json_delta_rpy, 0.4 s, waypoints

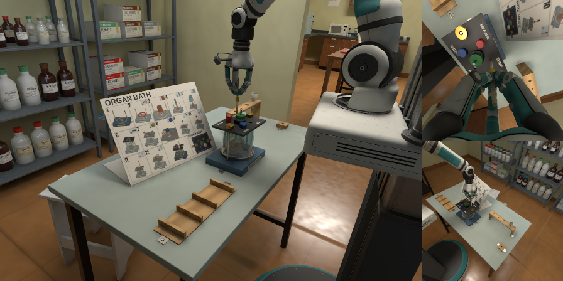R 467 -152 272, 0 0 -100, 3 -100 0, 2, tips 0 -9 147, 9 -2 147, 4 8 149, -6 7 147, -9 -3 147. Base. Camera 117 830 552, 38 -82 -43, -90 -44 5

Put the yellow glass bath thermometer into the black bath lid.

{"arm": {"position": {"x": -1.5, "y": 0.2, "z": -16.5}, "grip": 0.00, "thumb": {"thumb_x": -1.0, "thumb_y": 5.8, "thumb_z": -2.9}, "index": {"index_x": -8.2, "index_y": 2.6, "index_z": -5.0}, "middle": {"middle_x": -8.0, "middle_y": -9.2, "middle_z": -6.4}, "ring": {"ring_x": 7.9, "ring_y": -11.0, "ring_z": -8.0}, "little": {"little_x": 10.1, "little_y": 4.9, "little_z": -6.7}}}
